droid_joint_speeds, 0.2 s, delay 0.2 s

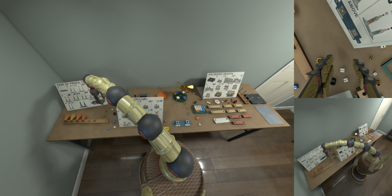R joints -27 58 12 42 0 68 -25, 757 374 137, -1 -1 -100, 79 -61 0, 45. Torso joints 273. Base. Camera 52 170 937, 57 -23 -79, -36 -93 1

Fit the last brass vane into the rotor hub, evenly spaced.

[-0.17, 0.02, 0.00, -0.01, 0.01, -0.02, -1.19, 0.66, 0.000, 0.000, 0.000, 0.00]
